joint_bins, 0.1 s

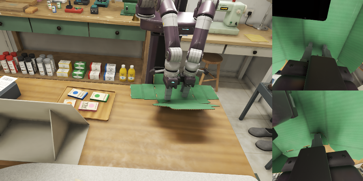R joints -14 65 18 53 -2 34 -80, 604 -60 856, 18 2 -98, 98 9 18, 0. L joints -17 61 21 62 0 36 -72, 528 43 835, 0 0 -100, -100 -1 0, 36. Torso joints 769. Base. Camera 1343 -243 1473, -78 2 -62, -3 100 7

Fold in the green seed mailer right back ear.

128 122 129 132 128 129 128 0 128 128 128 128 128 128 128 98 128 128 128 128
